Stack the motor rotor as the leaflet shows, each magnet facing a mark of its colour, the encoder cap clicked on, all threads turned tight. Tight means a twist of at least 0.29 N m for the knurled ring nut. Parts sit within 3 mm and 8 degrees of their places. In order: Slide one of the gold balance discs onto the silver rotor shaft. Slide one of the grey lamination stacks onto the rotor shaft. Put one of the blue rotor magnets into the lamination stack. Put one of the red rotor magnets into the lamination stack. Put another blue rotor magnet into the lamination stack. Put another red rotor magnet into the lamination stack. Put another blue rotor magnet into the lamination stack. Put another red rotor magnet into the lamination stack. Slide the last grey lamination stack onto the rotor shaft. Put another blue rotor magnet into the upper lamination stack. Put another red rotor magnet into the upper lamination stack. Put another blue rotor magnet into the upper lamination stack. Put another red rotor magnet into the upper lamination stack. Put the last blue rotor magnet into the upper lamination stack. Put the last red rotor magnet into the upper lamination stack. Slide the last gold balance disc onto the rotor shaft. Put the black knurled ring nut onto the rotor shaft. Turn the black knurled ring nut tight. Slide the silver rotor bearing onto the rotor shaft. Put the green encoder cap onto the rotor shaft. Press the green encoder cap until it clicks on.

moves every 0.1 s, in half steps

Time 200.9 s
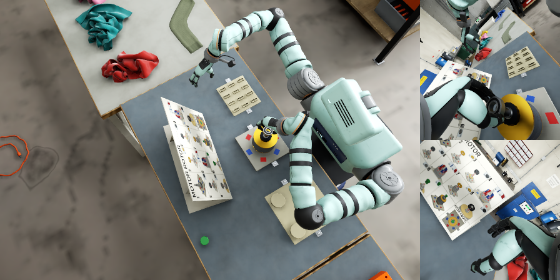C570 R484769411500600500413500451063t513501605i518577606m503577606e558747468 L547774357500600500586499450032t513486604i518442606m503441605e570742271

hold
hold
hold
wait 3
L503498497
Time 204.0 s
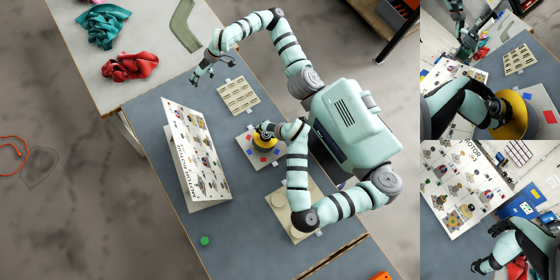C570 R484769411500600500413500451063t513501605i518577606m503577606e558747468 L547783356500600502586501449040t513490605i518438606m503437606e570752270

L504490499t500507500m500490500
L504476499t500504500
L502460499t500498500i500499500m500498500
L500448494500498500500
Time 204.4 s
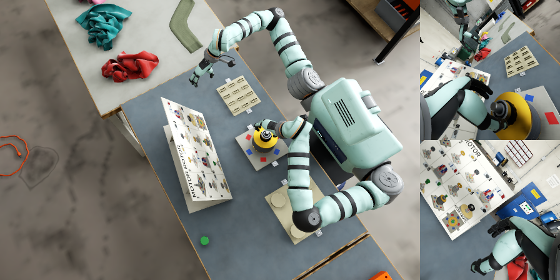C570 R484769411500600500413500451063t513501605i518577606m503577606e558747468 L547777356500600502586501449053t513494605i518429605m503429606e570748270

L497446482500496500500
L481466447500490500500e516494463
L466486412500484500500e525516439
L457496393500480500500e532524430
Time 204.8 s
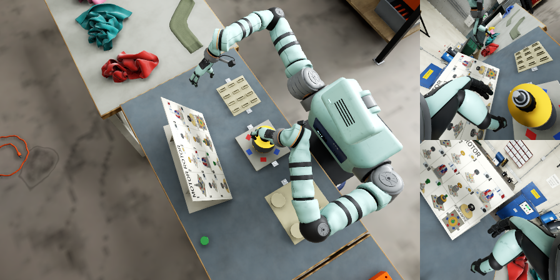C570 R484769411500600500413500451063t513501605i518577606m503577606e558747468 L541771342500600502590501457050t513492605i518429606m503429606e574745262

L455498386500480500500
L455498386498478499500
L454496388498478501500
L452500389498478501500
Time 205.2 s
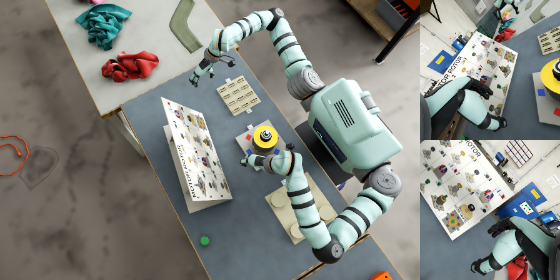C570 R484769411500600500413500451063t513501605i518577606m503577606e558747468 L530772317500600502596501473050t513492605i518429606m503429606e583749247

L450506389498478499500e532528461
L445516391498478499500e525536472
L439528398498478501500
L434540407498478501500
